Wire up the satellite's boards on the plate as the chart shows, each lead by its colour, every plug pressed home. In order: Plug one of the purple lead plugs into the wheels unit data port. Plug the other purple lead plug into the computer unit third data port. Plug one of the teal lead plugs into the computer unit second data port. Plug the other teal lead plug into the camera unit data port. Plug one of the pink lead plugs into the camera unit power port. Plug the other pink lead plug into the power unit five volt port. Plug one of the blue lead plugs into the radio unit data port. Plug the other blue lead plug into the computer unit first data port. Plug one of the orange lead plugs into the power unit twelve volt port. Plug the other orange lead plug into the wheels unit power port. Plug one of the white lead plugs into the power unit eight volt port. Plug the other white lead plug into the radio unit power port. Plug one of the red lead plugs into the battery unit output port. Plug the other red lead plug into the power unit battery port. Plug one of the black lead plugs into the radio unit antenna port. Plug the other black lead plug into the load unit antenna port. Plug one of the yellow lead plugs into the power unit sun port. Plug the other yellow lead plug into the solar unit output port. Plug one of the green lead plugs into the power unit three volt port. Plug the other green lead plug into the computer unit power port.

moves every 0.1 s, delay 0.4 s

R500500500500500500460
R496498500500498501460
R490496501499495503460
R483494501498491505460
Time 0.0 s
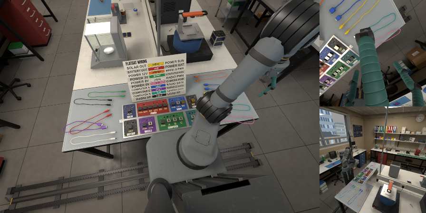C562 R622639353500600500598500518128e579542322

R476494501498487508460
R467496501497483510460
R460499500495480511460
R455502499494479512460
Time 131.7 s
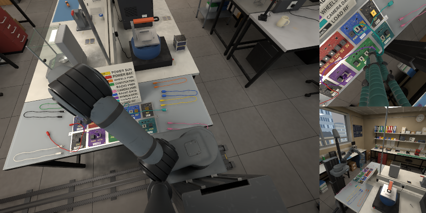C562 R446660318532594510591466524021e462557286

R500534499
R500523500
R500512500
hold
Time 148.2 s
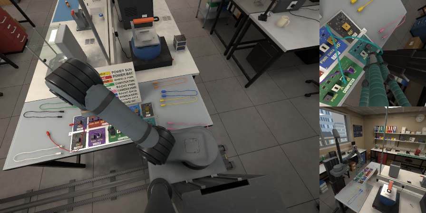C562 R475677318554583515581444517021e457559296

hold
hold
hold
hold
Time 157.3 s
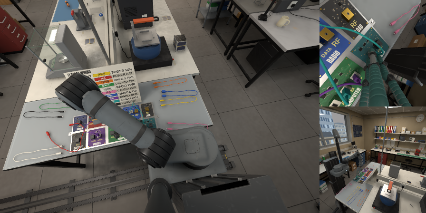C562 R475696318553584515582445516021e446577301

R500495500
R499492500
R499491499
R496490499
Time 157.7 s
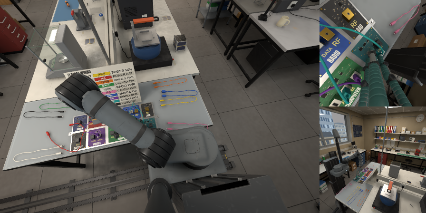C562 R474696318553584515582445516027e446577301

R490487498
R484483496
R480479495
R482473496
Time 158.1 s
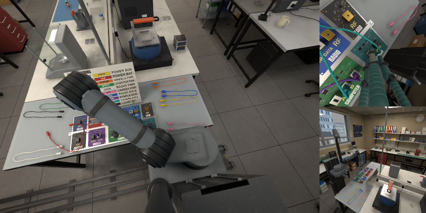C562 R474692317553584515582446516027e448574300

R490464499
R497456506500504500500
R501452515500510500500
R507461525499516502500
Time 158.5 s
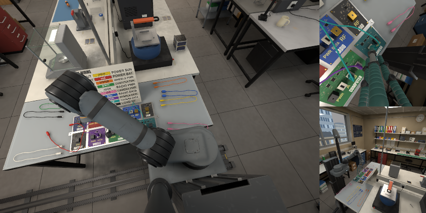C562 R467684316552584515582446516027e449569296

R516480535499522504500
R525494541500526507500
R531496541501526511500
R536496537503523514500
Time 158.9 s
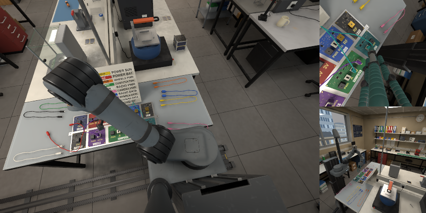C562 R465665320552585510585447508027e457558295

R541497533505521517500
R544501526507517520500
R546506518509511522500
R540509509509505520500e545487492
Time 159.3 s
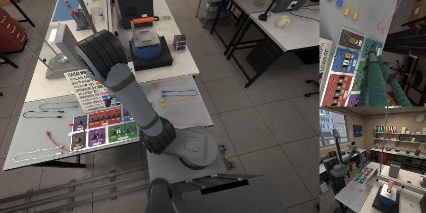C562 R476661336540591492588459476027e472553310

R529509503508501516500e532494493
R521509499507499512500e524498497
R519510498506498511500e523500501
R520510497505497511500e524503502
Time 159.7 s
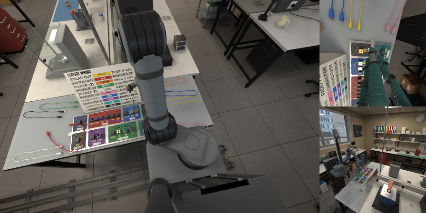C562 R495663346509600496588491454027e495544314

R520511495505496511500e525508503
R519512493505495511500e530512502
R519512493505495511500
R521514491506494513500
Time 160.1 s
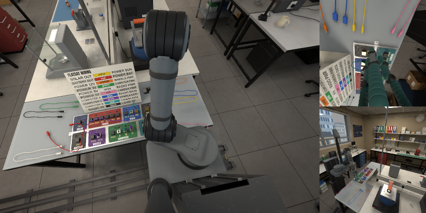C562 R505667346488599506589513455027e508543313

R527519488507491518500
R532523485508488522500
R533523483507487523500e590549513
R530521481506486522500
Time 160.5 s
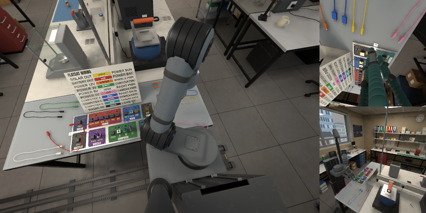C562 R513672344470595512587532463027e521548315

R527520479504484522500
R523520477503484520500
R518522479501485516500
R511524483500488512500
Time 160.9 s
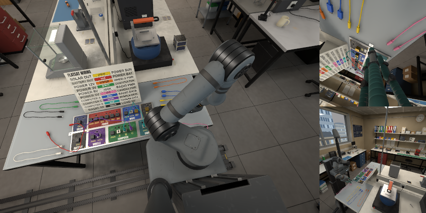C562 R527682337439578514576562482027e554564319

R503524491499493506500
R498519496500497501500
R497510499
R499503500
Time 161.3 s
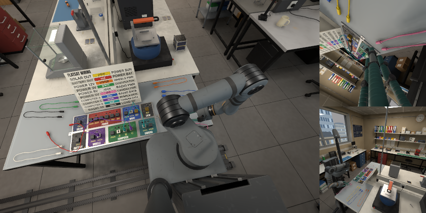C562 R536691328418557500557582500027e583589323

hold
hold
R490505501499502500500
R479509501499504500500
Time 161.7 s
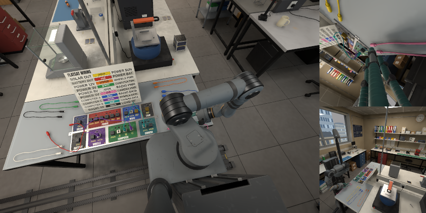C562 R536697326416554497554584503027e589600325

R476511501500505500500
R479511501501504500500
R486511501500503499500
R492510500
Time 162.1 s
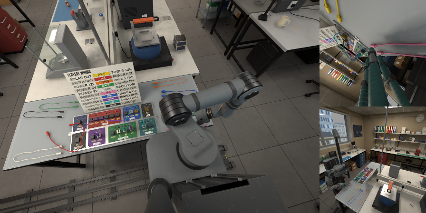C562 R533699327416554498554584501027e587600325

R497508500500501500500
R500506501
hold
R501501500
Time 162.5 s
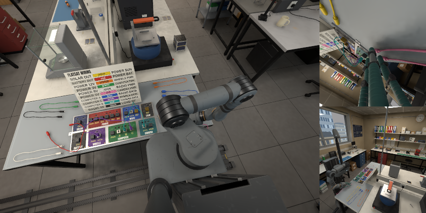C562 R525704327416554503554584498027e585605324

hold
hold
R500502500500500499483
R500503500
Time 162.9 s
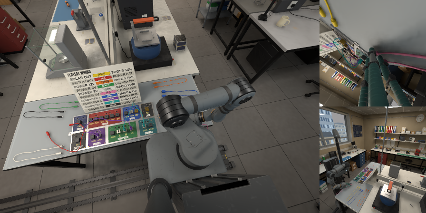C562 R525706327416554503554584498027e586607324

hold
hold
R500501499
hold
hold
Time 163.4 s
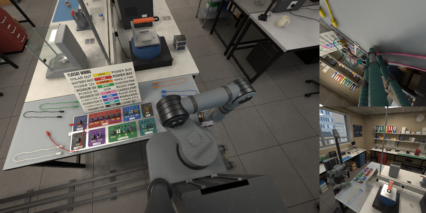C562 R525706327416554504554584498023e585607324

R500501499500500500504
hold
hold
R500492500
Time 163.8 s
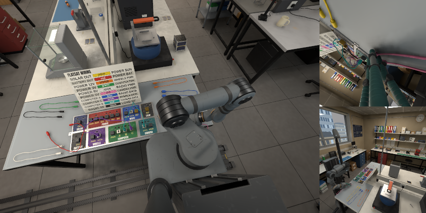C562 R525706327416555504555584498016e586608324

R499481501499499499500
R498469503499498498500
R497460506500498496500e478453506
R495451511500497493500
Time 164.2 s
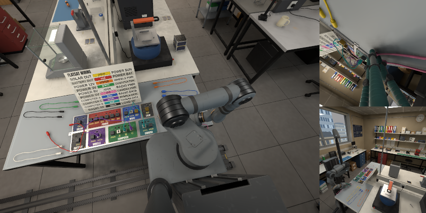C562 R525706327416554504554584498016e586608323

R491445515500495491500
R488444519500494488500
R486446522500494486500
R481451525501494482500
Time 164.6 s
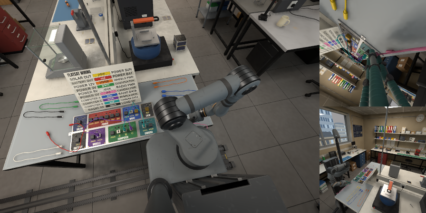C562 R525694328419559502559581499016e580592325

R476457528501495480500
R471469529502497477500
R468482527503499475500
R469491520503504475500
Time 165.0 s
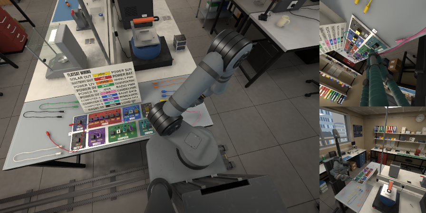C562 R520670336433574496574568504016e553561326

R472495512503509476500
R476498503502513477500
R479500496501516478500
R481501491499518480500
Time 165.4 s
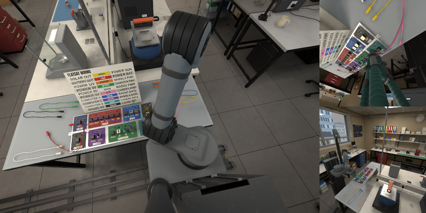C562 R508656347462592495592538509016e519545316

R484502487498519481500
R487504484496520482500
R489504482495521483500
R490504480494522485500
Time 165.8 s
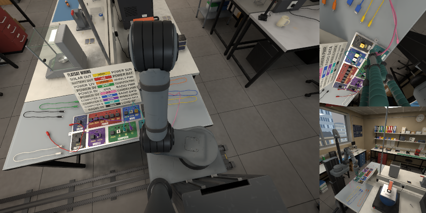C562 R496655348500600500599500489016e502543305

R491504478494522486500
R493504476493523487500
R494505474492523489500
R495512473492523492500
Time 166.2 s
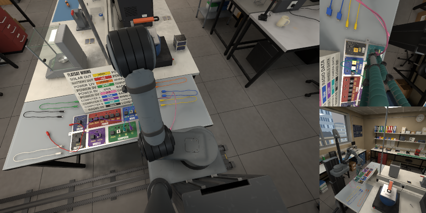C562 R491657341525596490588473461016e490547307

R497522474492521494500e493522519
R499539480494515496500
R499553488498509498500
R499553495500504500500
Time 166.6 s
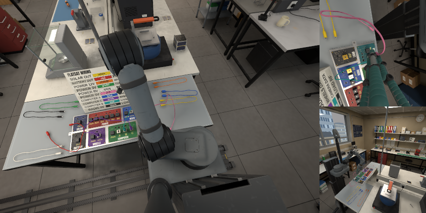C562 R487659330535589469564454439016e482553314

R499545499
R500534499
R500524500
R500512500
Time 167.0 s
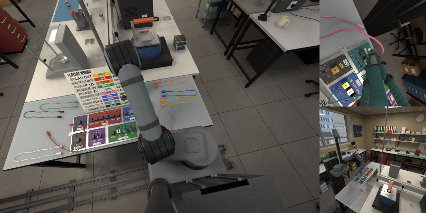C562 R487678323533583455548444432016e478567324

hold
hold
hold
hold
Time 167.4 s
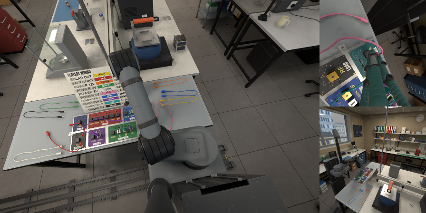C562 R487691323532584456548445431016e475578330

R499502502499500500490
R498504504
R499505503
R500504501
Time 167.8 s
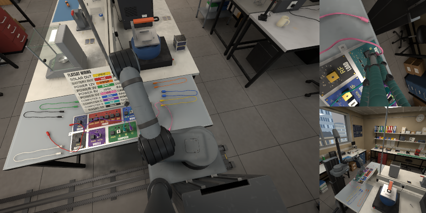C562 R487691323532584456548446431016e475578330

R500504500
R500505500
R500505500
R500505501
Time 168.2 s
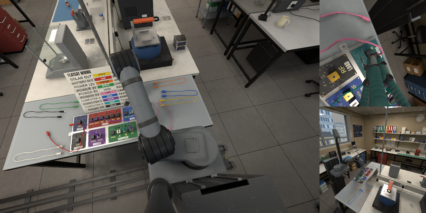C562 R486693324532584455548445432015e475580331

R499506501
R499507501
R499508501
R500509501
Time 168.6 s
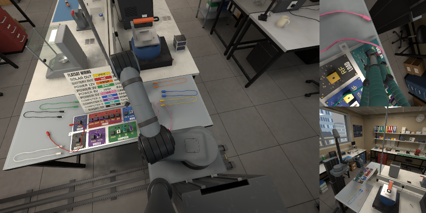C562 R486695324532584455548445432015e475581332

hold
hold
hold
hold
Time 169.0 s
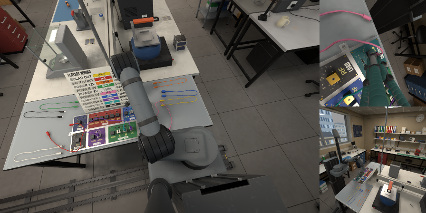C562 R486696324532583455548444432015e474583333

R500502500
R500499500
hold
hold
R500499500
